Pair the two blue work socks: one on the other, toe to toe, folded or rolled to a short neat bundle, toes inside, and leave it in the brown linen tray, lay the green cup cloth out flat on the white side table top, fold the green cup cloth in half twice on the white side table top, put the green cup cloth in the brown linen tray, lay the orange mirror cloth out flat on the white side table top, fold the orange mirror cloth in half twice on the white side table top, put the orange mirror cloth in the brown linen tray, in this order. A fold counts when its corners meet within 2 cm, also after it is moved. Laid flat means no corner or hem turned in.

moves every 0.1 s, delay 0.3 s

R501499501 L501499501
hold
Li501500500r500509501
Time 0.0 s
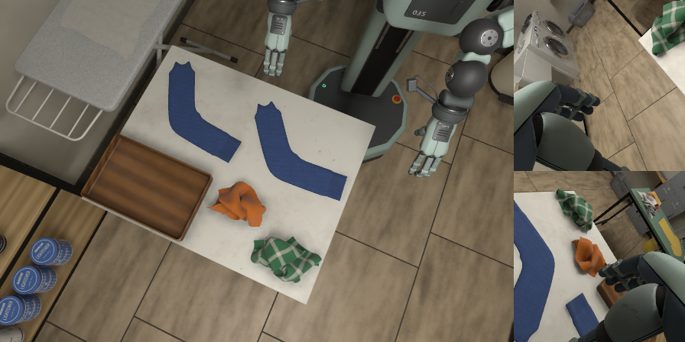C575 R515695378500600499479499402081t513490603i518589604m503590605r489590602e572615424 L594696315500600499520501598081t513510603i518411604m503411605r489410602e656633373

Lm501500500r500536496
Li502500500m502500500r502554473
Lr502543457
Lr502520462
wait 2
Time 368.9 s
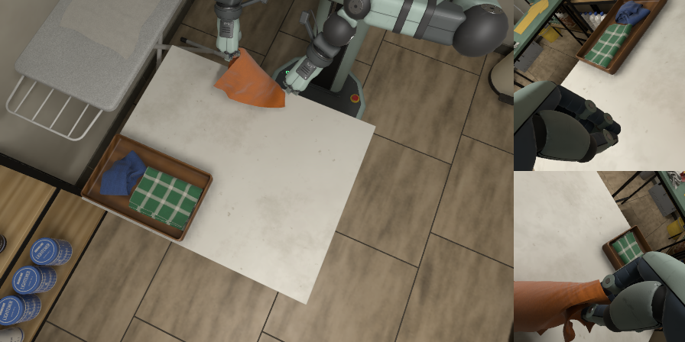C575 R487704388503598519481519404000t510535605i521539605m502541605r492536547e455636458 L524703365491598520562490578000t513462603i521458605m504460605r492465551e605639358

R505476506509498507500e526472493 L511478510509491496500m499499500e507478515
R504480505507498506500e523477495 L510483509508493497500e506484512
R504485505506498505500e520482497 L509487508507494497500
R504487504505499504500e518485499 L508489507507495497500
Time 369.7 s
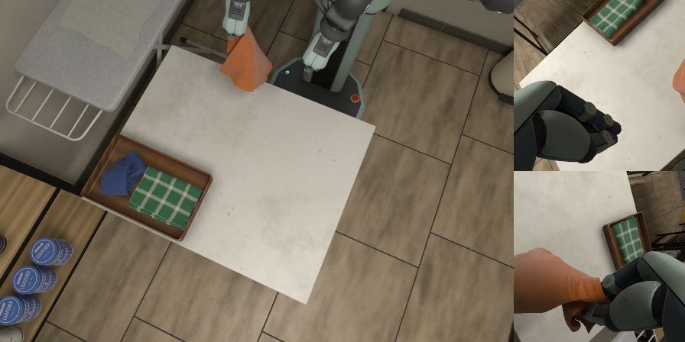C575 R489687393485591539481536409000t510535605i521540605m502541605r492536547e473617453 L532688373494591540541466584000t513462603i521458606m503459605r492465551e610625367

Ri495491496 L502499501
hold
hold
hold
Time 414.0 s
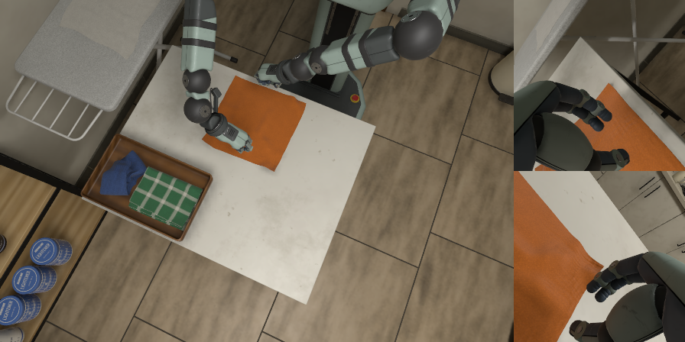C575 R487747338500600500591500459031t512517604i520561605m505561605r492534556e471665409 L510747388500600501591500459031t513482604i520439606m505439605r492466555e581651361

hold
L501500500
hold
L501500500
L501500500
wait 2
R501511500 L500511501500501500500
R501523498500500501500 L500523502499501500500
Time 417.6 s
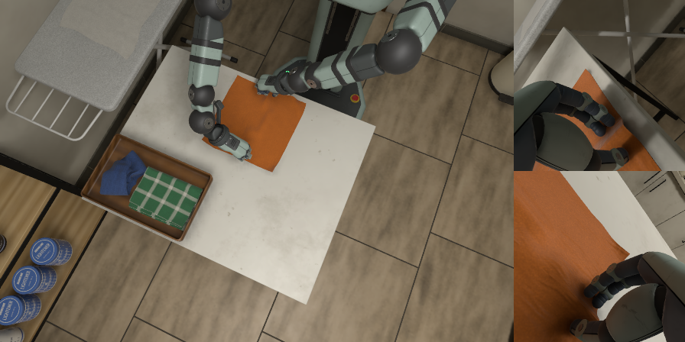C575 R487763336500600499591500458021t512519605i520553605m505551605r492534556e474679405 L509764389499600500591501458021t513480605i520447606m505448605r492466555e576664360

Ri500494500m500495500 Lt500494500i500507500m500505500
Ri500494500m500495500 L502505500t500493500i500507499m500505500
Ri500494499m500495500 Lt500493500i499507498m500505500
Ri500494499m500494500 Lt500498499i499506498m500505500
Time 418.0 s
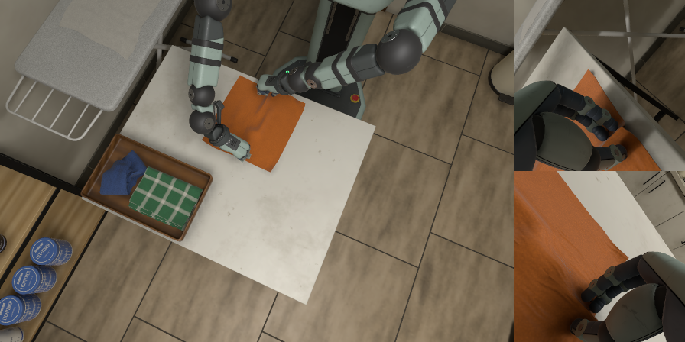C575 R488763336500600499591499458014t512519604i520546606m505545605r492534556e474679405 L509764389498600500591502458010t513477605i521454606m505454605r492466555e576664360

Rt501507499i499498499m500498499 Lm500505500
Rt501515497i498495498m499496497r500500498 Lt501492498i499501500m500502499
Rt502523493i497492496m499493495 Lt501483496i498503499m499504497r500500498
Rt502521494i498493497m499492496r500500497 Lt502476492i497507497m499506495
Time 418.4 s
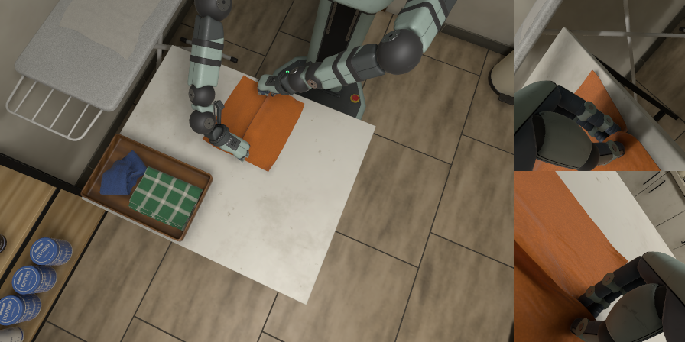C575 R487763336500600499591499458006t512520604i520539605m505539605r492534556e474679405 L510764388499600500591501458002t512475605i520461605m505460605r492466555e576664360

Rt503520494 Lt503477491i497509496m499508495r500500497
Rr500500498 Lt503477491
Rt503520493i496493497m500492496r500500498 Lr500500498
Rm499491495r500500498 Lr500500498
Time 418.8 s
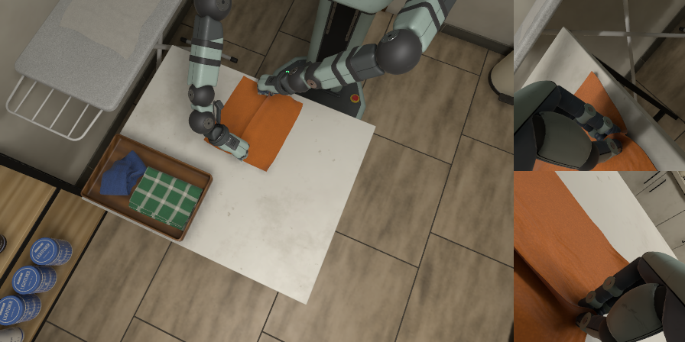C575 R487763336500600499591500458000t512527604i520536604m504537604r492534553e474679406 L509764389499600500591501458000t512471604i519460605m506460604r492466553e576664360

Rt503520492r500500498 Lr500500498
Rr500500498 Lr500500498
Rt503521492r500500498 L501504500i498510495r500500498
Rm498491495r500501498 Lr500499498
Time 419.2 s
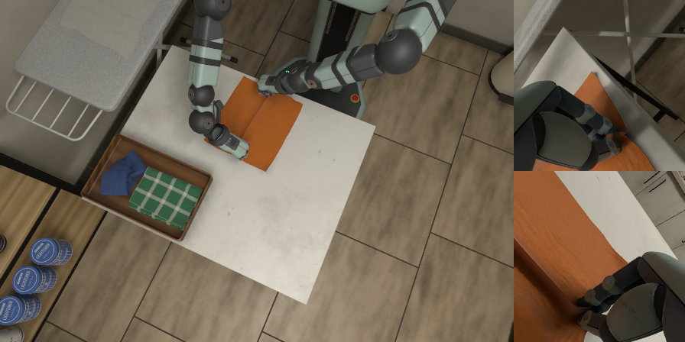C575 R487763336500600499591500458000t512527604i520536604m505537604r492534550e474679406 L510764389499600500591501458000t512470604i518460605m503460604r492466551e576664360

hold
hold
Rr500501499 Lr500499499
hold
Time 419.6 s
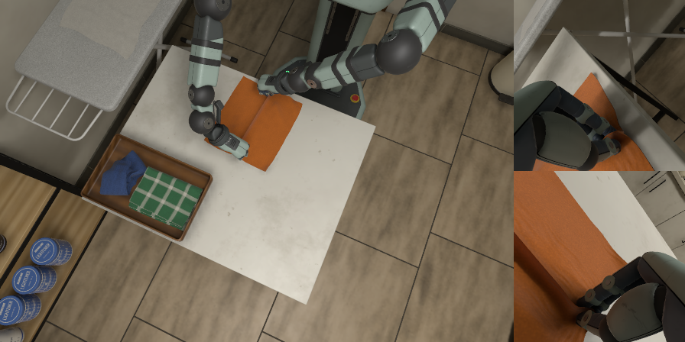C575 R487763336500600499591500458000t512527604i520537604m505537604r492535548e474679406 L509764389498600500591502458000t511470604i515458605m503460604r492465548e576664360

hold
Rr499501499
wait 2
R500494502 L502494500e504498498
R500484502 L501484500e507488498
R500474501 L500474501e506482500
R500470503500500501500 L500470503e505478502
R498470505501500502500 L498470506e504480503
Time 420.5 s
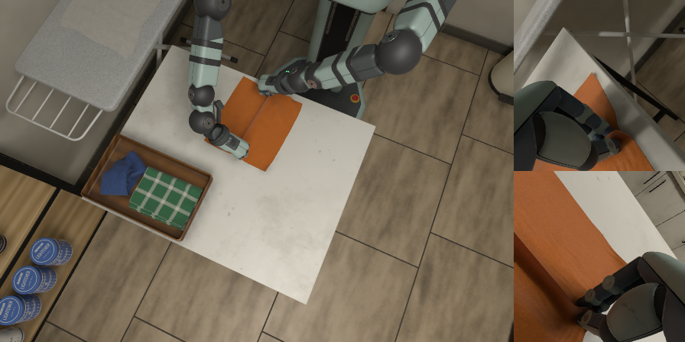C575 R487762337500600500591500458000t512528604i520537604m505537604r491536546e473676406 L510762388499600500591501458000t511470604i514458605m503460604r492464547e577662360

R495471507501500502500 L495470508501500501500
R490470511502499504500 L490469511502500503500
R485468516503499505500 L485467516502500505500
R482466519503500506500 L481467520503500507500
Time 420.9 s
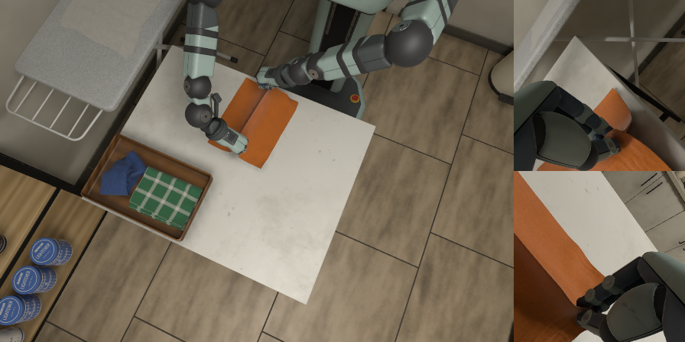C575 R486750338499600500591501458000t512528604i520537604m505537604r491536546e471665408 L508750390498600501591502458000t511470604i514458605m503460604r492464547e579653361

R481467521503500507500 L481468521503500508500
R486472519504500508500 L486473519504500508500
R494479515505500509500 L493479515504500509500
R510493506505499511500 L509493506505499511500
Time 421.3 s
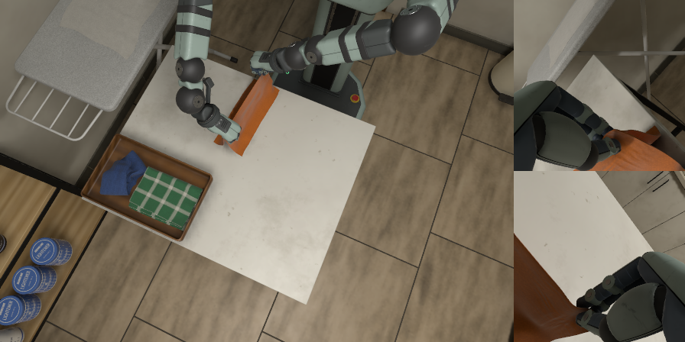C575 R479737344491600504590510458000t512528604i520537604m505537604r491536546e470651414 L501737397491599504590510458000t511470604i514458605m503460604r492464547e579647364

R526506498506499513500 L525506498506499512500
R536514492506499512500e529502477 L535514492506500511500
R538515489504500509500 L537515490504500510500
R537516490503500506500 L537517490503500507500
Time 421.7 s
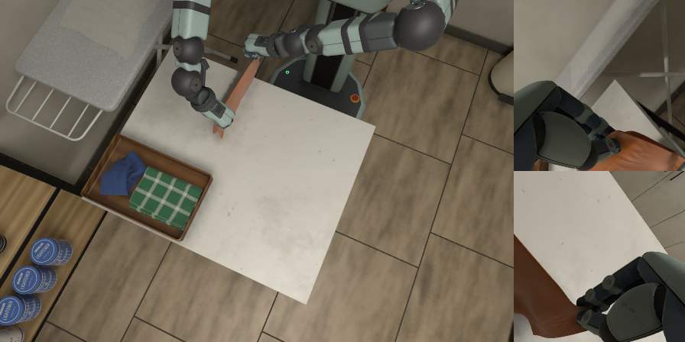C575 R478731350477597510588525460000t512528604i520537604m505537605r491536546e477642412 L500731402477597510588525460000t511470604i514458605m503460604r492464547e585650359

R535516491502500505500 L535517490502500505500e536523486
R534517490501500504500 L534517490502500504500e536522489
R534518489501500503500 L534518489502500503500e535521492
R533519489501500503500 L532519489501500503500e532521495
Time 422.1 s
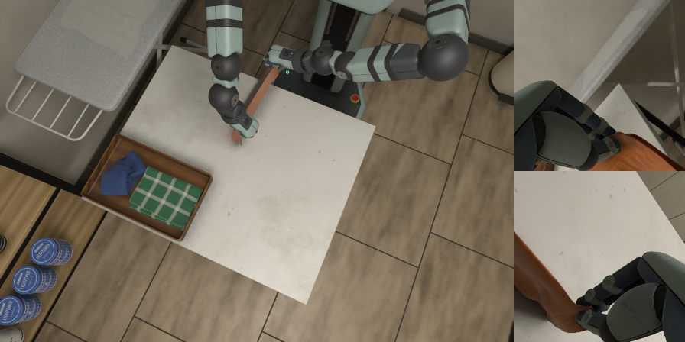C575 R493737345466593516584538462000t512528604i521537604m505537605r491536546e488646404 L515738397465592516584538461000t511470604i514458605m503460604r492464547e601660351

R531520489501500503500 L530521489501500502500
R529521489 L529522489501500502500
R526522490500500502500 L527522489
R524521491 L524522490500500501500
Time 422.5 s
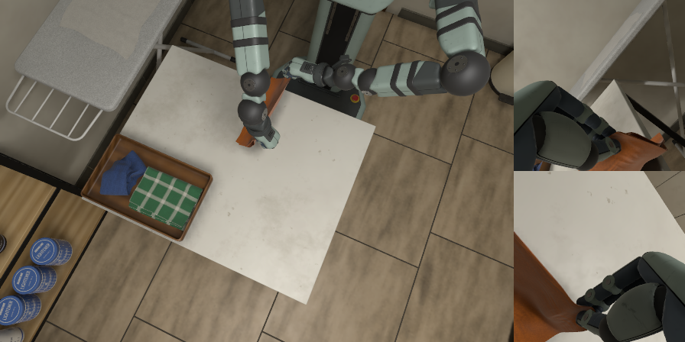C575 R506745340461590518582543463000t512528604i521537604m505537605r491536546e499653397 L529746392461590518582543462000t511470604i514458605m503460604r492464547e615669348

R522520492500500501500 L522520491500500501500
R517517493 L518517493
R514515495 L514515495
R511513497 L510513496500500500500
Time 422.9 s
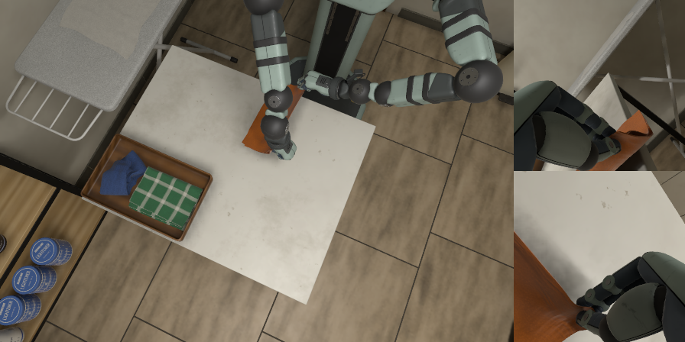C575 R518755335459589519581545463000t512528604i520537604m505537605r491536546e508664393 L540755387459589519581545463000t511470604i514458605m503460604r492464547e623675349

R509511498 L509512497
R505507499 L506507498
L502502500
hold
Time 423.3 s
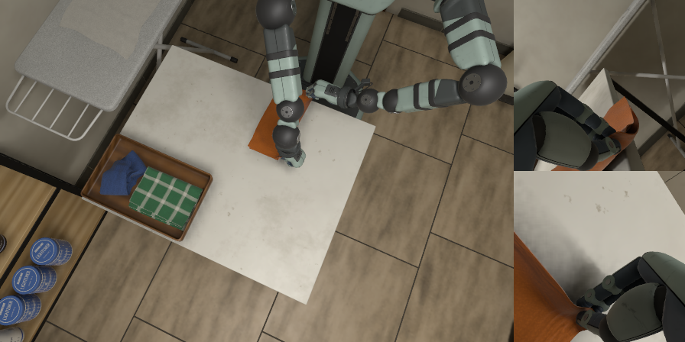C575 R524761332459589519581545463000t512528604i520537604m505537605r491536546e513671391 L546761385458589519581546463000t511470604i514458605m503460604r492464547e626678349

hold
hold
hold
R498499503 L498499502
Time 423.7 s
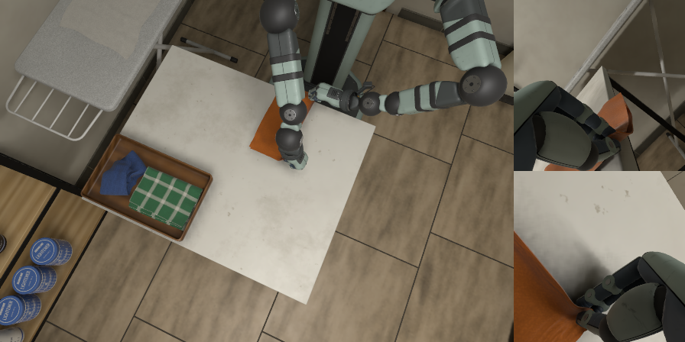C575 R524762332459589519581545463000t512528604i520537604m505537605r491536546e514672391 L547762384458589519581546463000t511470604i514458605m503460604r492464547e627679349

hold
R498499502
hold
hold
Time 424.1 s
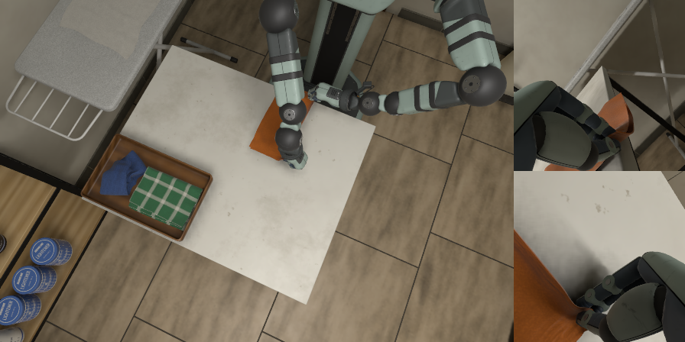C575 R524762332459589519581545463000t512528604i520537604m505537605r491536546e513672391 L546762384458589519581546463000t511470604i514458605m503460604r492464547e626679349

R498499503 L498499502
R497498503t502517494i497496498m499496496r501499502 L496498503t503483494i503509497m501505497r500500501
R496497503t501506499i500506501m500507500r501498505 L496498503t502495498i504500499m501495499r500501504
R496498503t500497501i500516502m501517502 L497498503t501505500i503489500m501486501r500500506
R497498503t500493501i500516501m501516501r500498506 L497498502t500508500i502486500m502485501r500500506
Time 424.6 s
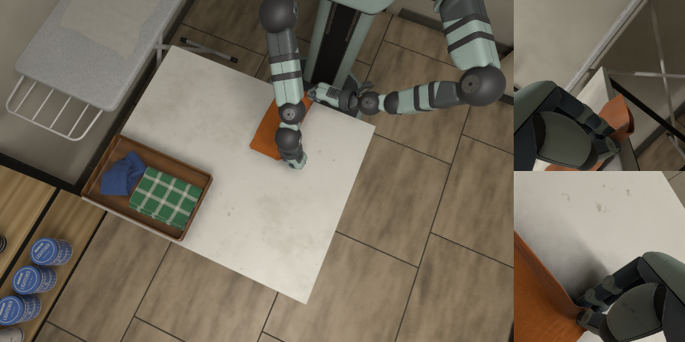C575 R524762332459589519581545463000t512528604i520537604m505537605r491536546e513671391 L546762384458589519581546463000t511470604i515458605m503460604r492464547e626679349

R497498503t500492501i500514500m500513500r500500505 L497498502i501486499r500501504
Ri499506500m500505500r500500504 L498498502i501493499r500501503
R498498502t500499500 Lt500501500i500498500m500499500
L499499502
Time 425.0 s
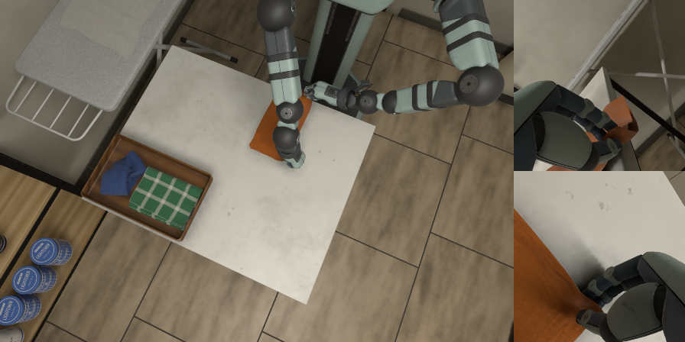C575 R522762333459589519581545463014t512525604i520552605m506553605r492533553e511670392 L544762385458589519581546463015t512475604i519448605m505446605r492465554e625678349

hold
hold
hold
hold
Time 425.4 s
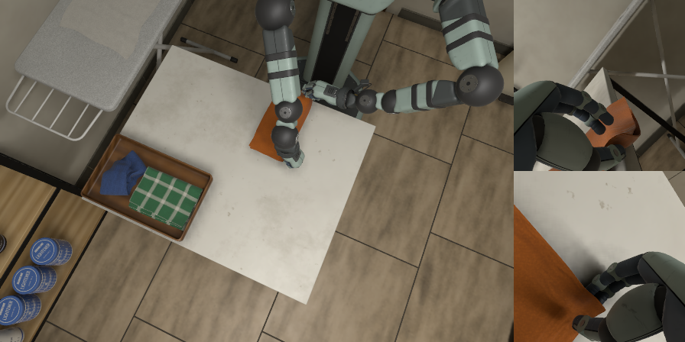C575 R522761333459589519581545463020t513523604i520556605m505556606r492534556e511670392 L544761385458589519581546463020t512477604i520444605m505444605r492466556e625678349

hold
R501499502
hold
R500499502
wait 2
R507496499498500500500t500497500i500503500m500503500 L507497498t500504500i500496500m500497500
R514492496497500500500t500493500i500506500m500506500 L514492495t500507500i500493500m500493500
R516481495i500506500m500506500 L515482494m500494500
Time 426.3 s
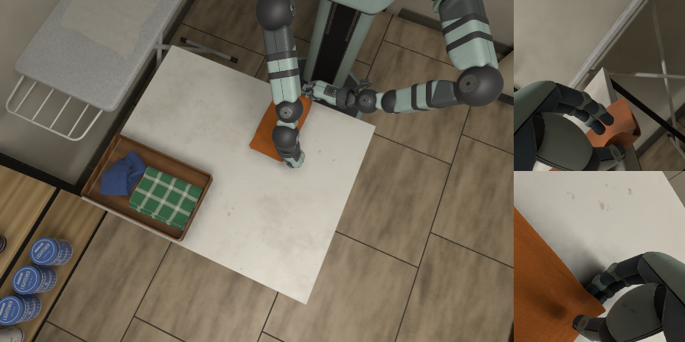C575 R522761333459589519581545463020t513523604i520556605m505556606r492534556e511670392 L544761385458589519581546463020t512477604i520444605m505444605r492466556e625678349

R511472498499501500500 L512473496500499500500
R505471506501506497500 L507473498501497501500
R499477515502511493500 L503479501502494501500
R495485520502514491500 L501489503502493501500e515500504
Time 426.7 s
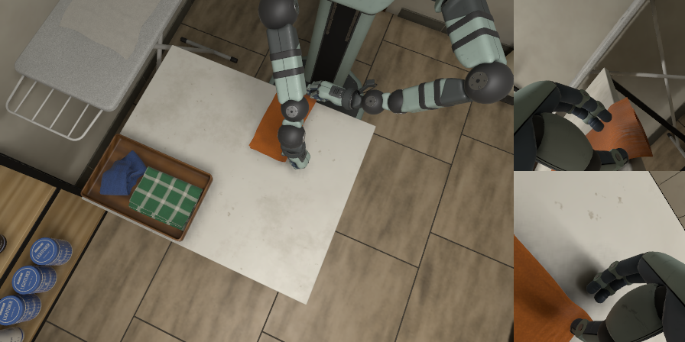C575 R527756331459590516581544462032t512517604i520562606m506562606r492534556e514665392 L549756383458589519581546463032t512483604i520438605m505438605r492466556e632671350

R493492523502516490500e463487509 L500496503502492502500
R494496524501516490500e460493511 L499500503502492502500
R494497525500516489500e460495513 L499500503502491502500
R493496524500516489500e460495516 L499499504502491502500
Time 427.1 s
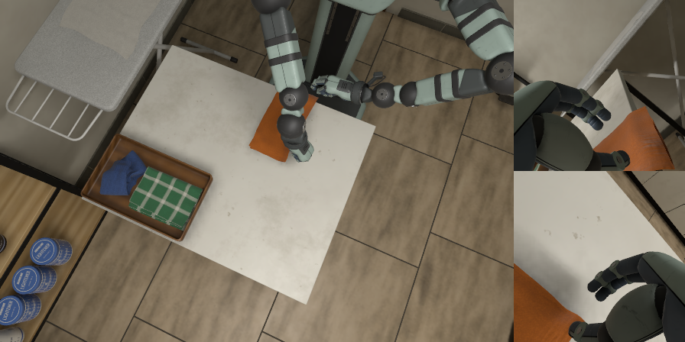C575 R527748337471593524578538450033t512516604i520562606m506562606r492534556e503656395 L551749383455588517583548471034t512484604i520437605m505438605r492466556e638670352

R493497526500516489500 L500500505502491502500
R493497526499515490500 L499501505502491502500
R493497526498515490500 L499501504501491503500
R493497526498516489500 L499500503501491503500
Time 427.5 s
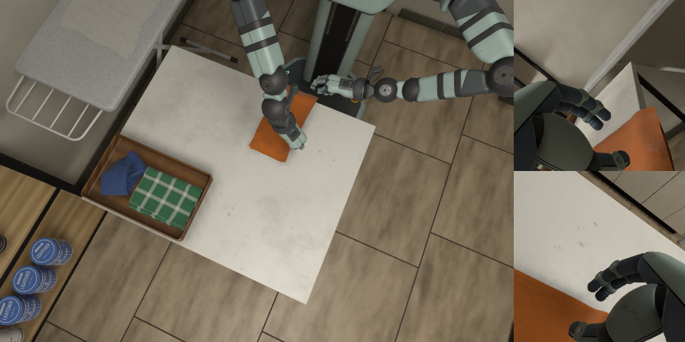C575 R525747346492595529569527433033t512516604i520562606m506562606r492534556e485653402 L550749384451586514584551483034t512484604i520437605m505438605r492466556e641675353

R493497526498515489500 L500500504502491502500
R493498527497515490500 L500500504502491502500
R493498527496515490500 L500501504501491503500
R494497527496515490500 L500501504501491503500
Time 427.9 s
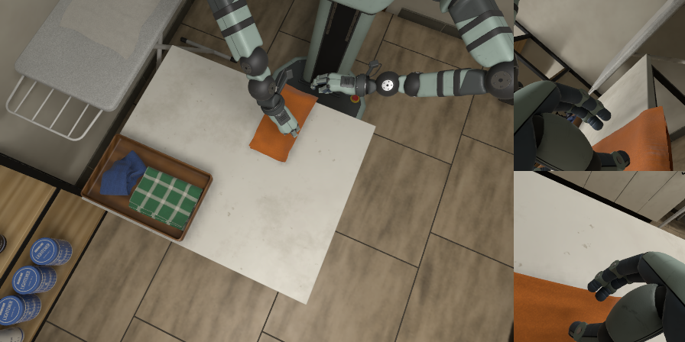C575 R523746357513596526555515418033t512516604i520562606m506562606r492534556e470654413 L550749385446584509584555495034t512484604i520437605m505438605r492466556e644681354

R494497528495515490500 L500501504501491503500
R494498528494515490500 L500500504501491503500
R494498529494514490500e473523542 L499500504501490503500
R495499528493514491500e477526542 L499500505501490503500
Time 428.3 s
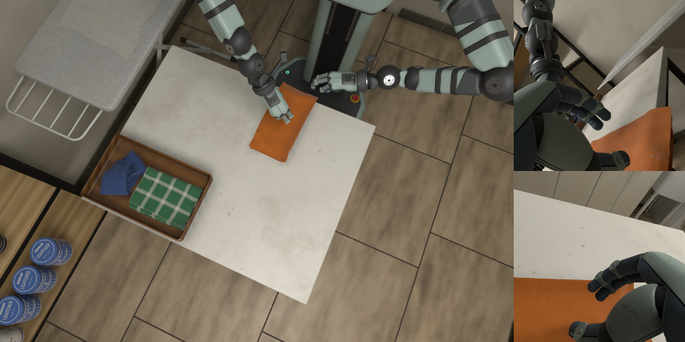C575 R521745367531594515537503407033t512516604i520562606m506562606r492534556e457657426 L550750386442581504581558508034t512484604i520437605m505438605r492466556e645688356

R497500527491513492500e482526540 L499501505501490503500
R500501525489513493500 L500501504502489503500
R503502523487512495500 L500502505502489503500
R505503522486511497500 L500503505502488503500
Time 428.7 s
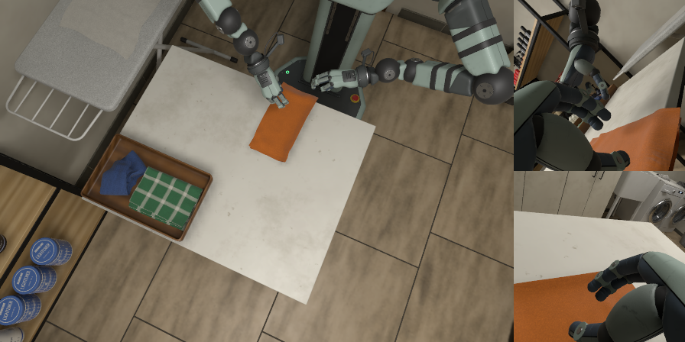C575 R519745378545589498516489402033t512516604i520562606m506562606r492534556e447667444 L549750387439579497577561520034t512484604i520437605m505438605r492466556e645698359

R505505521486511498500 L500503505502488504500
R506506519485511500500 L500503505502488504500e497533520
R507506517484511501500 L500503505502488503500e500533525
R508507516484511502500 L500503505502487503500e501533528
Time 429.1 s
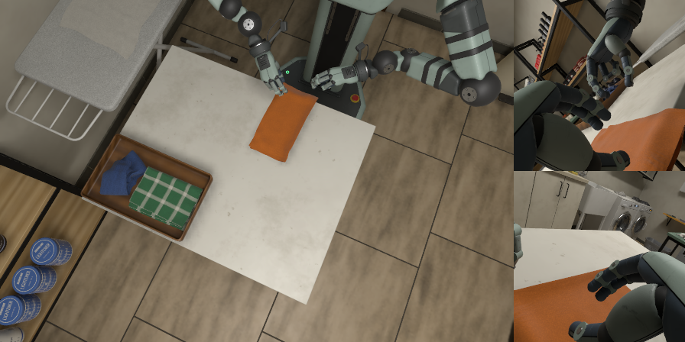C575 R521746387549583473498470404033t512516604i520562606m506562606r492534556e445683457 L549751389436576489570563534034t512484604i520437605m505438605r492466556e643711364

R508507515484511503500e523559506 L500503505502488504500e500530530
R509508515484511505500e528558513 L500503505502488504500e500528532
R509508516485511505500e530552518 L500503505502488504500e499526532
R510509516485511505500e533547525 L500504505502487504500e498526535
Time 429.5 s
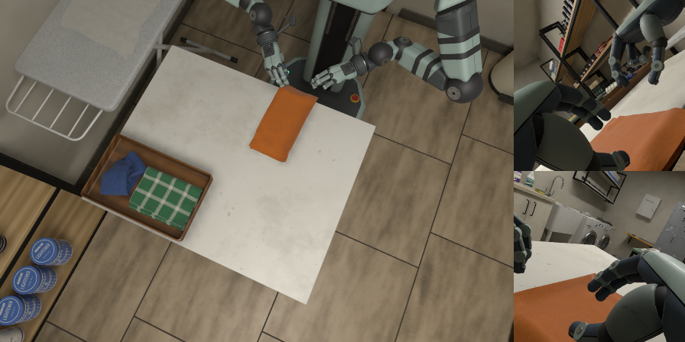C575 R523748393542575449485450415033t512516604i520562606m506562606r492534556e451706459 L549752390435574480559565548034t512484604i520437605m505438605r492466556e643725375

R510510516486511506500e535540533 L500505505501488504500e499523537
R510516515491510507500e534532535 L500511506501489504500e499520537
R509522514498509506500e531524530 L500517505501490503500e499516535
R506524509505505504500e520513522 L500520504500493502500e502510528
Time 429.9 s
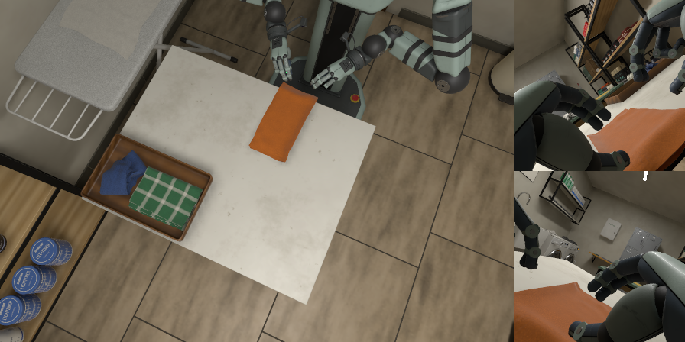C575 R527751399527564428477432431033t512516604i520562606m506562606r492534556e464725470 L548754392436571471546566559034t512484604i520437605m505438605r492466556e643735390

R503520504510502502500e509504515 L501518502e505504518
R501512501508500501500e502500507 L501511501500500500500e505501508
R501504500e500500502
hold
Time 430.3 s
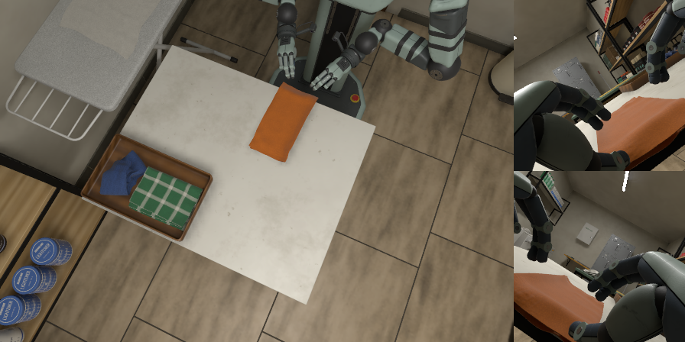C575 R529760403515565425475430434033t512516604i520562606m506562606r492534556e473732479 L548761394437568464536568564034t512484604i520437605m505438605r492466556e644739401

hold
hold
hold
R501500500 L501500500
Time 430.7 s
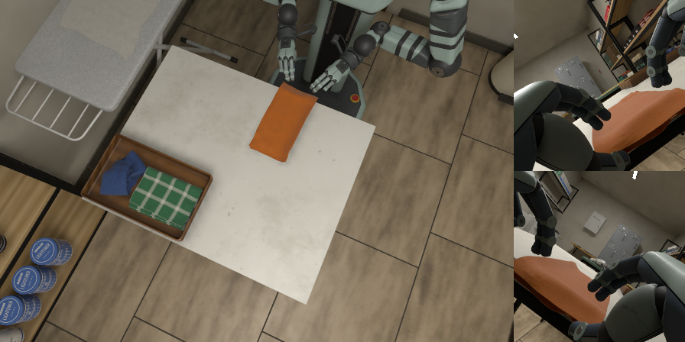C575 R529762403515569429475433430033t512516604i520562606m506562606r492534556e473732480 L549763394437569464537567564034t512484604i520437605m505438605r492466556e644739402

R501500499
L501500500
hold
R501500500
hold
R500502499497500501500t500497500i500503500m500503500 L500502500497500502500t500504500i500497500m500496500
R499507498492500503500t500493500i500506500m500506500e506503506 L499506498493500505500t500507500i500493500m500493500e502502508
R498510495488500504500t500492500i500508500m500508500e510505509 L499509496490500506500t500508500i500493500m500493500e502503514
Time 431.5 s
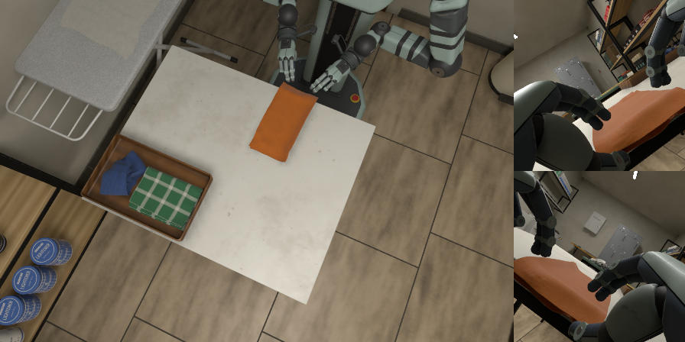C575 R529762402515569429475433430033t512516604i520562606m506562606r492534556e473732479 L549763394437569464537567564034t512484604i520437605m505438605r492466556e644739402

R497511494488500504500e511506508 L498509495489500506500e500503514
R496508492491500503500e509505505 L497507492491500505500e499503511
R494505488494500502500e506503504 L495505488495499503500m500499500e499502508
R493503485e502501500 L493502485e499501502
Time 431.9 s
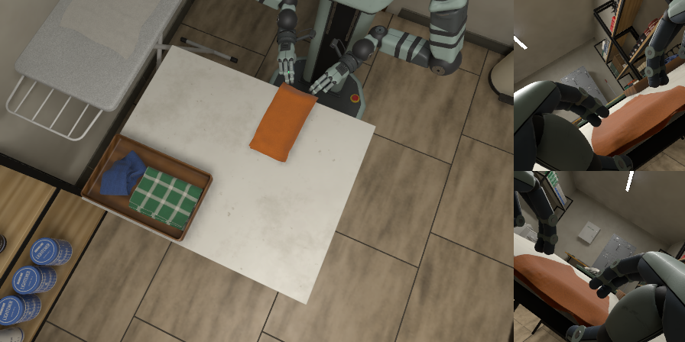C575 R528765401512560421478424439047t512510604i520569606m506569606r492534556e477734482 L548765392433561457532576557047t512490604i520431605m505431605r492466556e645740406

R493501484e499500496 L493500484499500501500e498500496
R494498486 L494498486
R496493490 L497495490500500500500
R498489495 L498491495
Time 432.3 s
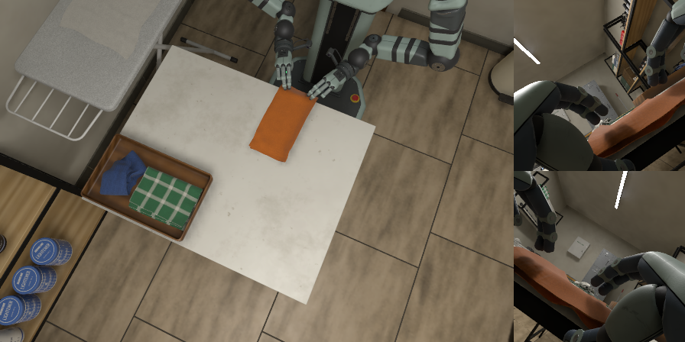C575 R525767395510555417480419444050t512508604i520571606m506571606r492534556e478735482 L546767387431555453529581552050t512492604i520430605m505430605r492466556e644741407

R500487499 L500489499
R500487500 L500488501
R500487500 L501488500
R500490500 L500490499
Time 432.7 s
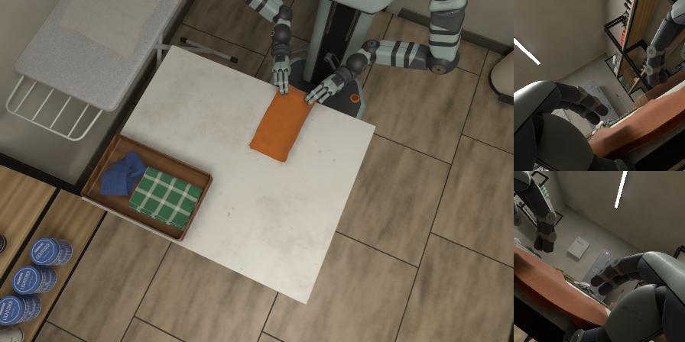C575 R524764391511555417480419444050t512508604i520571606m506571606r492534556e476734481 L544764383431554453529581551050t512492604i520430605m505430605r492466556e644740405

L500495500
R501498501
hold
hold
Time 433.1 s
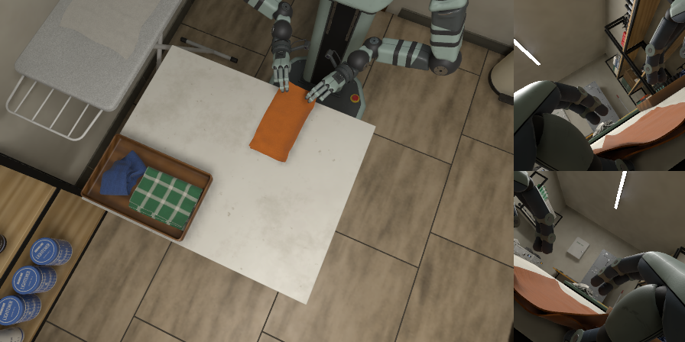C575 R524759391510555417480419444050t512508604i520571606m506571606r492534556e475733480 L544760383431555453529581551050t512492604i520430605m505430605r492466556e645740404

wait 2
R501501501t500502500i500499500m500499500 L501501501t501498500i500501500m500501500
R501502502t500506500i500496500m500495500 L502502502t501495500i500505500m500505500
R501503503 L502502503t500494500
Rt500505500i500496500m500494500 L501502502t500495500i500505500m500505500
